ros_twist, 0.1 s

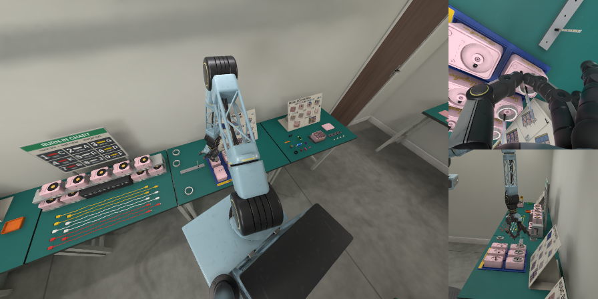R 608 -135 925, 11 3 -99, 95 28 12, 0, tips 0 -12 175, 30 103 173, 0 7 177, -30 106 172. Camera 2 162 1935, 49 -34 -80, -57 -82 0

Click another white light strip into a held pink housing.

twist: {linear: {x: -0.084, y: -0.111, z: 0.045}, angular: {x: 0.04, y: 0.04, z: 0.77}}
gripper: {position: 0.000}
thumb: {thumb_x: 0.000, thumb_y: 0.000, thumb_z: 0.000}
index: {index_x: 0.000, index_y: -0.015, index_z: 0.001}
middle: {middle_x: 0.000, middle_y: 0.000, middle_z: 0.000}
ring: {ring_x: 0.000, ring_y: -0.016, ring_z: 0.010}
